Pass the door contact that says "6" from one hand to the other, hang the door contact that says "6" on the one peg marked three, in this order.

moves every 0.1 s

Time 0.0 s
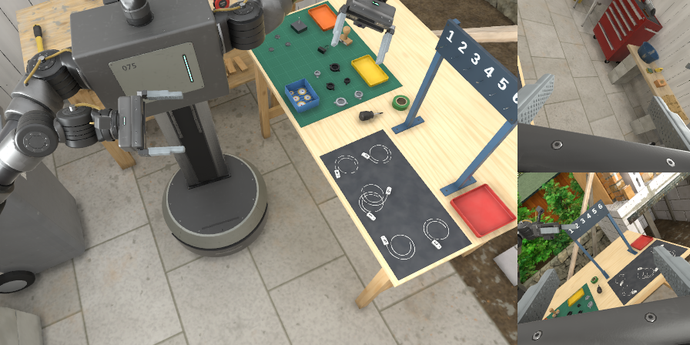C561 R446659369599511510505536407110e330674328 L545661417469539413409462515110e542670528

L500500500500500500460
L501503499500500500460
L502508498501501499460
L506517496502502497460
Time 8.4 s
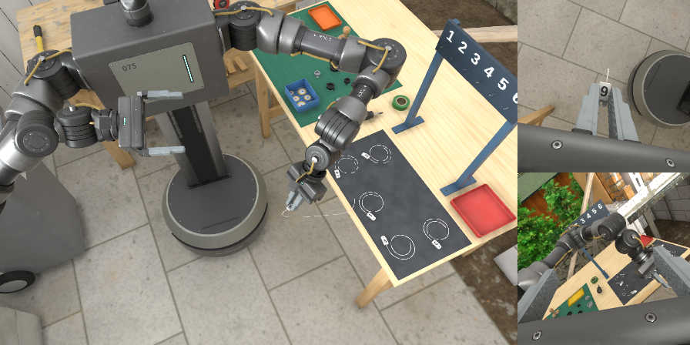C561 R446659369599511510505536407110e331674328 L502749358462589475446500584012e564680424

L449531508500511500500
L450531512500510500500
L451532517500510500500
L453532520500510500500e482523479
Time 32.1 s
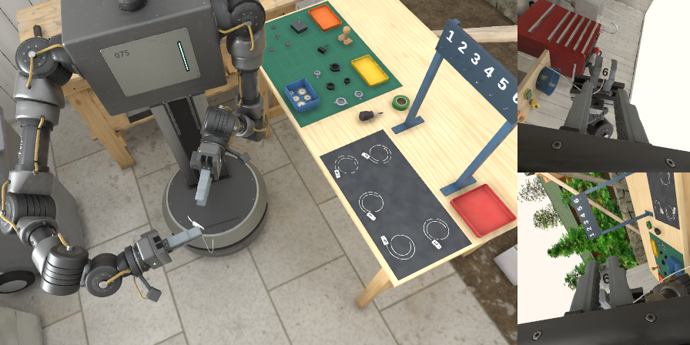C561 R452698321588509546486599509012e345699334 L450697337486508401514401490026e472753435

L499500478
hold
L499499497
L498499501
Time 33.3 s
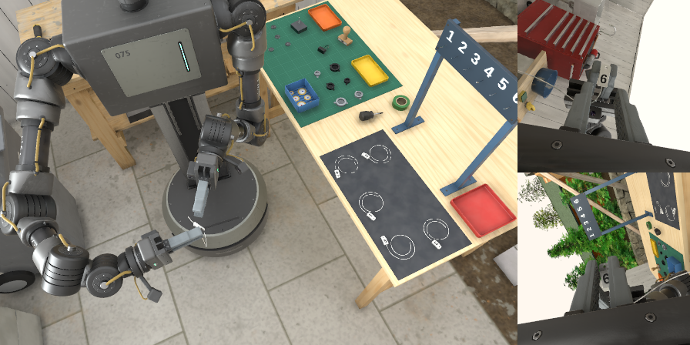C561 R452698321588509546485599509012e345699334 L450697331486507401515402491026e474751431

hold
hold
hold
hold
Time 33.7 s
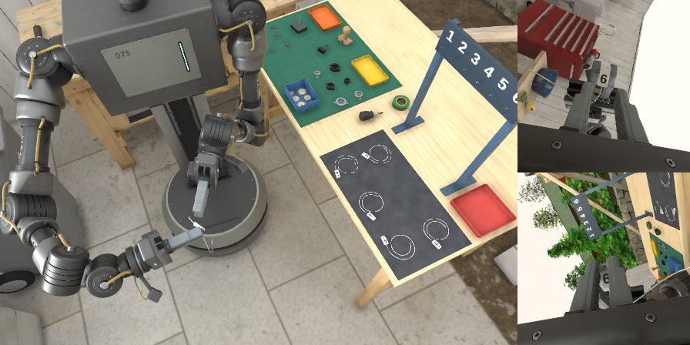C561 R452698321588509546485599509012e345699334 L450697331486507401515402491026e474751431

hold
hold
hold
hold
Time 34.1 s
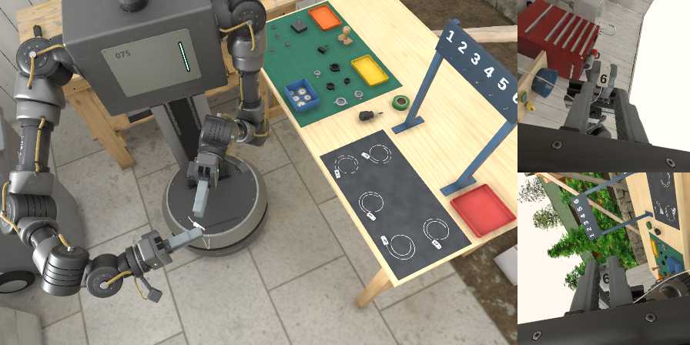C561 R452698321588509546485599509012e345699334 L450697331486507401515402491026e474751431

hold
hold
hold
hold
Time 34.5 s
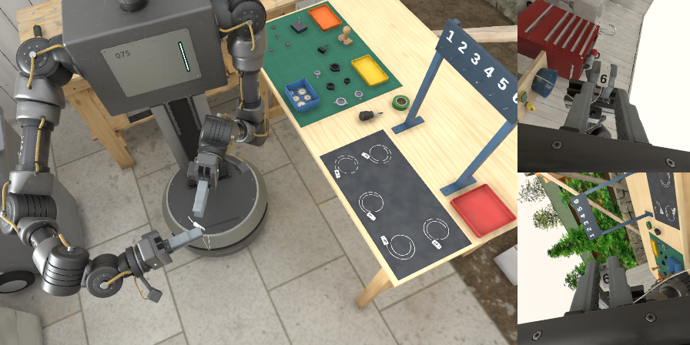C561 R452698321588509546485599509012e345699334 L450697331486507401515402491026e474751431

hold
hold
hold
hold
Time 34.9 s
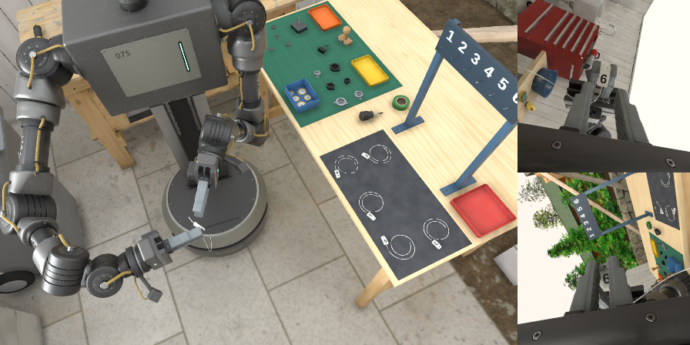C561 R452698321588509546485599509012e345699334 L450697331486507401515402491026e474751431

hold
hold
hold
L499500497501500500497
L498501493
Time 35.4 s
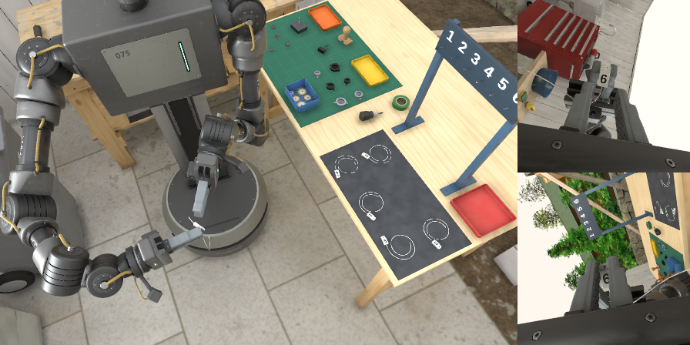C561 R452698321588509546485599509012e345699334 L450697331486507401515402491026e474751430

L498502489501500500500
L498502487
L498501488
L498501491
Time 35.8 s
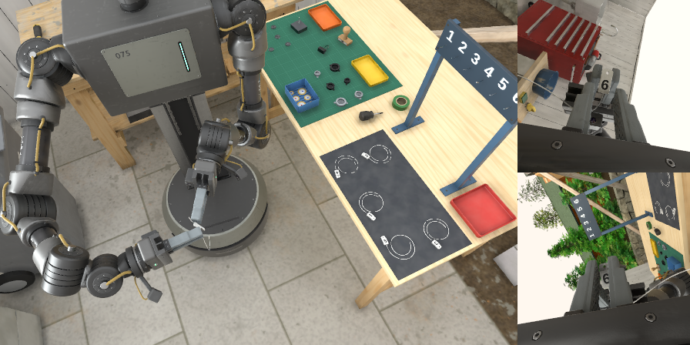C561 R452699321588509546485598509012e345699334 L449698326486508401515402490023e476750427

L499501494
L499500497
L500500499
hold
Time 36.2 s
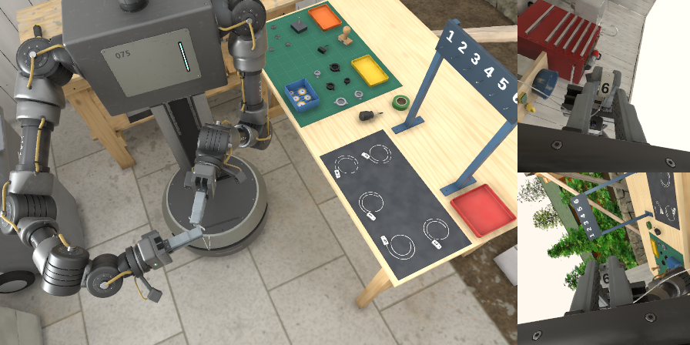C561 R452698321588509546485599509012e345699334 L449698325486508401515402490023e477749425

L500500500501500500477
hold
hold
hold
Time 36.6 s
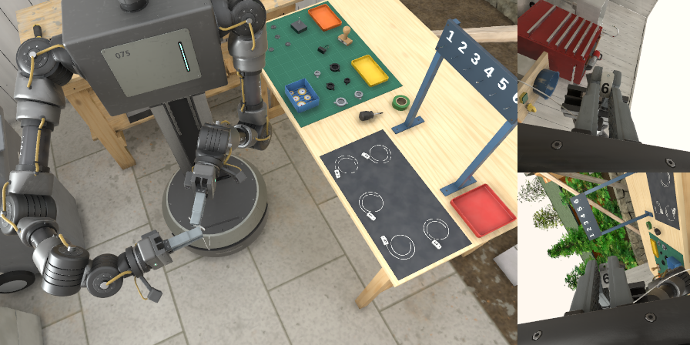C561 R452699321588509546485599509012e345699334 L449698325486509401515402489012e476749425

hold
hold
R500500500500500500528
hold
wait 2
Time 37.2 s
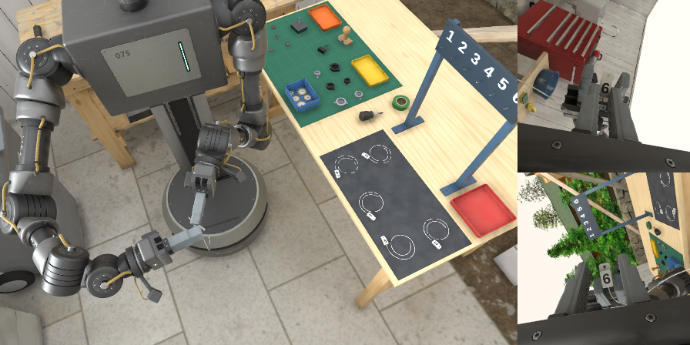C561 R452699321588509546485599509039e345699334 L449698325486509401515402489012e476749425

hold
hold
R498499499 L501500503
R493499497 L502499508
R484498493 L505498516498501501500
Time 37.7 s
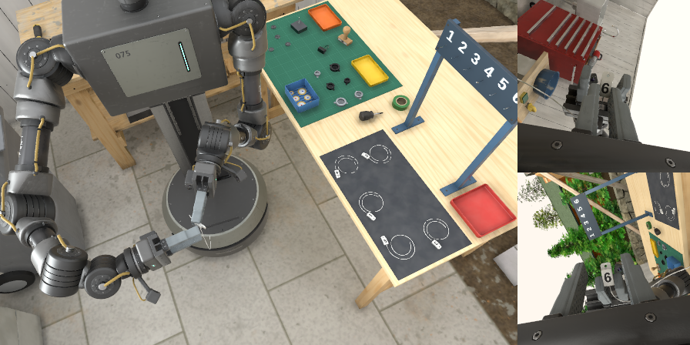C561 R451698320588509546485598509040e344698334 L449698326486509401515402489012e476750426

R475498489 L509496524496502503500
R469497485 L516496525493503506500e560501517
R468496484 L522495520490505510500e586492516
R472497486 L526495516487507512500e595484519
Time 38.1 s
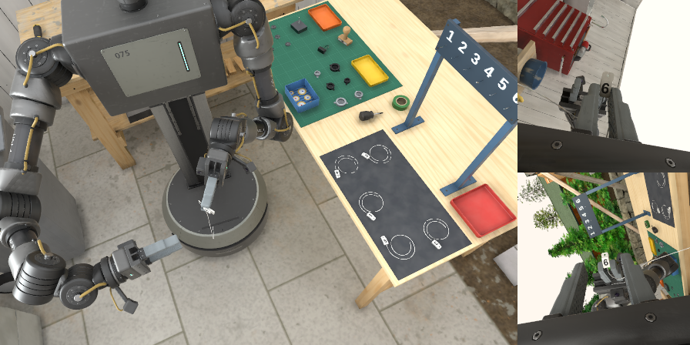C561 R441697315589509546486599509040e338695333 L454696334483500401521402497012e494750433

R479498489 L527494515486509513500
R488498494 L526494516486509513500
R494499498 L526494516486508513500
R498500501 L526494516486508514500
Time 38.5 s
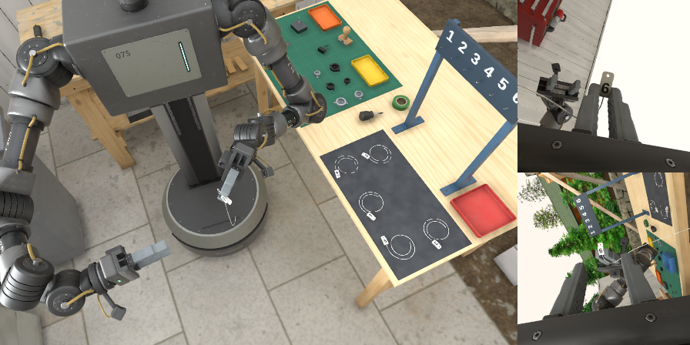C561 R435697312588509546485599509040e334692333 L465694341474475407540409513012e521743444

L527493516485507514500
L528494516485507514500
L529494516485507513500
L528493516486507513500
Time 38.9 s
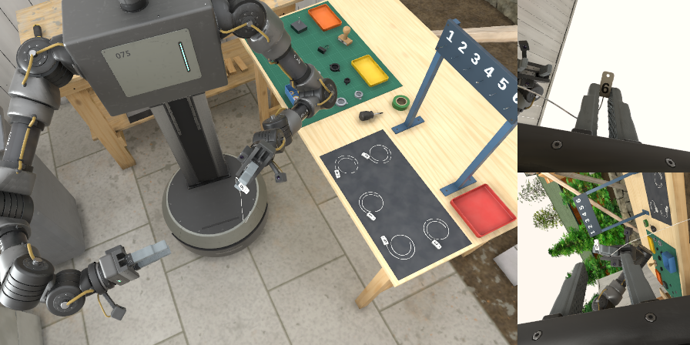C561 R435697312588509546485599509040e334692333 L476691348472452417557422525012e530739455

L529493517486507514500
R500500500 L529494517485507514500
L529494517485507514500
L529494517485507513500
